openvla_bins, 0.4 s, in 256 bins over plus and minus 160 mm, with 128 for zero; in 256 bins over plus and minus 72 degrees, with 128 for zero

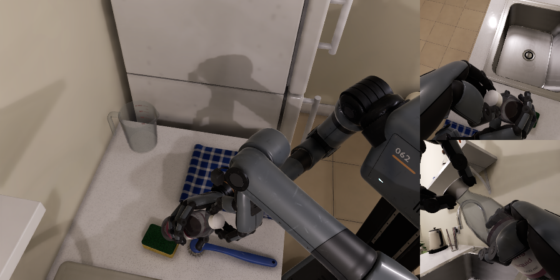R -44 232 872, -26 92 -30, -82 -38 -43, 33, tips 16 23 125, 27 83 126, 6 60 124, -15 74 120. L 19 171 807, -56 25 79, -40 -92 1, 22, tips 17 -27 123, 25 -69 125, 6 -63 124, -14 -42 56. Camera 1021, 0 -63 -78

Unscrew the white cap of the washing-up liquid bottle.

128 128 128 128 128 128 51 128 128 128 128 128 128 128 128 128 128 128 128 127 127 127 157 115 85 17 128 128 128 128 128 129 128 128 128 128 128 128
